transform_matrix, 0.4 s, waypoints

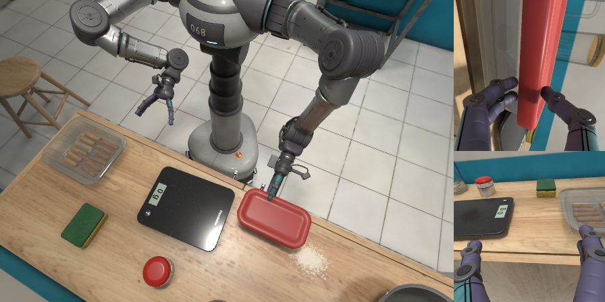R 343 -47 95, 95 12 -29, 12 -99 0, 83, tips 0 -50 96, 8 49 97, -8 49 97. L 400 324 60, 94 0 -35, 35 1 94, 20, tips 0 16 96, 8 -16 97, -8 -15 97. Camera 601 305 657, -40 -20 -89, -44 90 0
right matrix: 0.291 0.120 0.949 0.343 0.033 -0.993 0.116 -0.047 0.956 -0.003 -0.293 0.095; gripper: 0.083; thumb: 0.000 -0.050 0.096; index: 0.008 0.049 0.097; middle: -0.008 0.049 0.097
left matrix: -0.004 0.354 0.935 0.400 1.000 0.007 0.002 0.324 -0.006 0.935 -0.354 0.060; gripper: 0.020; thumb: 0.000 0.016 0.096; index: 0.008 -0.016 0.097; middle: -0.008 -0.015 0.097

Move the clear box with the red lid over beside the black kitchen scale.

right matrix: 0.291 0.120 0.949 0.343 0.032 -0.993 0.116 -0.047 0.956 -0.003 -0.292 0.095
left matrix: -0.004 0.355 0.935 0.400 1.000 0.006 0.002 0.324 -0.005 0.935 -0.355 0.059; gripper: 0.002; thumb: 0.000 0.014 0.097; index: 0.008 -0.007 0.096; middle: -0.008 -0.008 0.097
